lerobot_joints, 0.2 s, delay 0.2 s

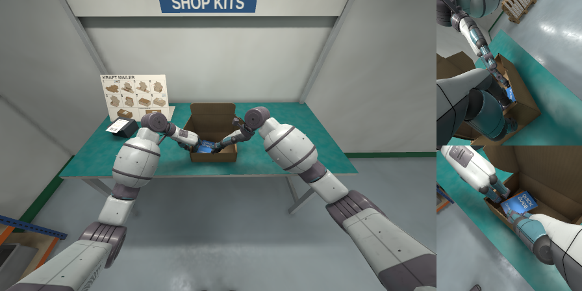R joints 58 30 -40 102 70 -95 34, 592 -39 890, -65 20 -73, 72 46 -52, 35, tips 72 128 92, 38 177 119, 12 190 125. L joints 45 21 -13 101 59 -88 -69, 700 139 863, 29 -3 -96, -1 100 -4, 4, tips 22 -42 153, 31 -66 155, 6 -67 154. Torso joints 492. Base. Head 0 48. Camera 186 0 1457, 67 0 -74, 0 -100 0
{"right_j1.pos": 58.2, "right_j2.pos": 29.7, "right_j3.pos": -40.0, "right_j4.pos": 101.7, "right_j5.pos": 69.7, "right_j6.pos": -94.6, "right_j7.pos": 33.6, "right_grip.pos": 30, "right_thumb_x.pos": 71.8, "right_thumb_y.pos": 128.0, "right_thumb_z.pos": 91.7, "right_index_x.pos": 37.6, "right_index_y.pos": 176.9, "right_index_z.pos": 119.3, "right_middle_x.pos": 11.6, "right_middle_y.pos": 190.1, "right_middle_z.pos": 125.0, "left_j1.pos": 44.7, "left_j2.pos": 20.8, "left_j3.pos": -13.3, "left_j4.pos": 100.8, "left_j5.pos": 58.8, "left_j6.pos": -88.5, "left_j7.pos": -68.8, "left_grip.pos": 3, "left_thumb_x.pos": 22.1, "left_thumb_y.pos": -42.5, "left_thumb_z.pos": 152.9, "left_index_x.pos": 30.9, "left_index_y.pos": -66.3, "left_index_z.pos": 154.6, "left_middle_x.pos": 5.7, "left_middle_y.pos": -67.3, "left_middle_z.pos": 154.5, "t1.pos": 492.3, "forward.pos": 0.0, "left.pos": 0.0, "turn_left.pos": 0.0, "pan.pos": 0.0, "tilt.pos": 47.9}

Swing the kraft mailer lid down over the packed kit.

{"right_j1.pos": 58.9, "right_j2.pos": 31.8, "right_j3.pos": -40.3, "right_j4.pos": 100.2, "right_j5.pos": 70.6, "right_j6.pos": -95.5, "right_j7.pos": 27.1, "right_grip.pos": 29, "right_thumb_x.pos": 71.9, "right_thumb_y.pos": 127.9, "right_thumb_z.pos": 91.7, "right_index_x.pos": 37.7, "right_index_y.pos": 176.8, "right_index_z.pos": 119.7, "right_middle_x.pos": -2.0, "right_middle_y.pos": 187.8, "right_middle_z.pos": 126.8, "left_j1.pos": 44.8, "left_j2.pos": 20.8, "left_j3.pos": -13.3, "left_j4.pos": 100.9, "left_j5.pos": 58.8, "left_j6.pos": -88.6, "left_j7.pos": -68.6, "left_grip.pos": 0, "left_thumb_x.pos": 26.4, "left_thumb_y.pos": -65.8, "left_thumb_z.pos": 144.7, "left_index_x.pos": 29.4, "left_index_y.pos": -51.9, "left_index_z.pos": 148.5, "left_middle_x.pos": 6.3, "left_middle_y.pos": -58.5, "left_middle_z.pos": 149.8, "t1.pos": 492.3, "forward.pos": -0.1, "left.pos": 0.0, "turn_left.pos": 0.0, "pan.pos": 0.0, "tilt.pos": 47.8}
